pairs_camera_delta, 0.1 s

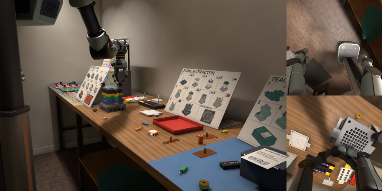R -141 -82 1407, 0 98 18, -87 -9 49, 16, tips 0 -16 145, 12 17 146, -12 17 146. L -758 -100 1281, 0 98 18, 99 2 -13, 126, tips 0 75 145, 12 -74 147, -12 -74 147. Base. Camera 350, 0 -98 -18

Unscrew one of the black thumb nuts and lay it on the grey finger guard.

R: position x=+1 y=-1 z=+1 rotation rx=-0.2 ry=-30.0 rz=-5.4 grip=-15 thumb thumb_x=+0 thumb_y=+11 thumb_z=-5 index index_x=+0 index_y=-8 index_z=-2 middle middle_x=+0 middle_y=-9 middle_z=-3 | L: position x=+0 y=+0 z=+0 rotation rx=+0.1 ry=+0.0 rz=+0.0 | base forward=+0 left=+0 turn_left=+0.0
